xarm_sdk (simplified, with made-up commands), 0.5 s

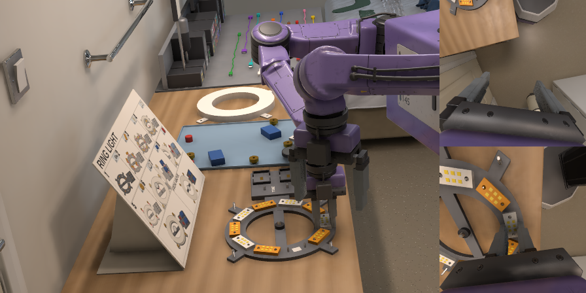R 357 -10 20, 0 0 -100, -96 28 0, 23. L 472 328 281, 0 0 -100, -72 69 0, 94. Base. Camera 855 1316 868, -19 -89 -41, -96 26 -12
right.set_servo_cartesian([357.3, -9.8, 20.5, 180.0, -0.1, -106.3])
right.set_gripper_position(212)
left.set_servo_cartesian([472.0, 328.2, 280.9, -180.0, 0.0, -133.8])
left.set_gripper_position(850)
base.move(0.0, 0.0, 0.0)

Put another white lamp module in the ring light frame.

right.set_servo_cartesian([357.5, -9.6, 20.8, 180.0, 0.0, -106.3])
right.set_gripper_position(302)
left.set_servo_cartesian([472.1, 328.0, 280.9, -180.0, 0.0, -133.8])
